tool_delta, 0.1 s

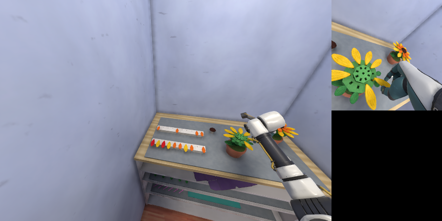R 529 489 461, 2 100 -3, 74 0 67, 6, tips 15 32 124, 15 62 126, 6 44 66, -10 41 59, -21 41 53. Base. Head -10 31. Camera 678, 0 53 85, 100 0 0

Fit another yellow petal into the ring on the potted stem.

R500500506500500500494t501506499i501494498m500500500r500500501l500500500 B500500500 E500500
